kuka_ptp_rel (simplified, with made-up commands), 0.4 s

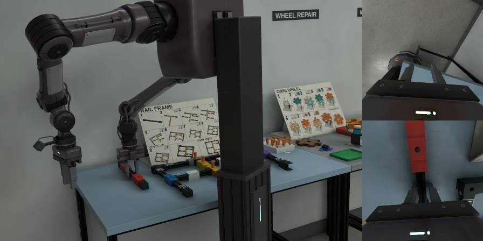R joints 51 2 -92 40 -56 -22 -32, 470 -27 17, 0 0 -100, -43 -90 0, 30. L joints 57 85 -99 111 -50 -17 10, 300 395 152, 0 0 -100, 98 -17 0, 44. Torso joints 900. Base. Camera -786 1098 602, 63 -74 -21, -77 -64 -6

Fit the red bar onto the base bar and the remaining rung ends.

R: PTP_REL {A1 0.12, A2 0.48, A3 0.19, A4 0.86, A5 -0.23, A6 -0.12, A7 0.28}
R: GRIP(0.4)
